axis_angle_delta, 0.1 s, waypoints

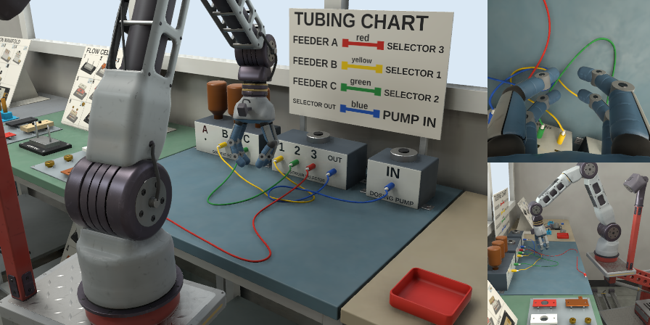R 728 -1 92, -20 -4 -98, -17 99 -1, 24, tips 18 -20 147, 18 20 147, -18 21 147, -18 -20 147. Base. Camera -270 -540 512, 82 46 -35, 48 -88 -3

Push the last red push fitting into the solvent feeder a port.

position: -7.1 8.2 0.0; rotation: 0.01 0.01 1.00 24.9; gripper: 2.4; thumb: 0.0 0.0 0.0; index: 0.0 0.0 0.0; middle: 0.0 0.0 0.0; ring: 0.0 0.0 0.0
base: 0.0 0.0 0.0
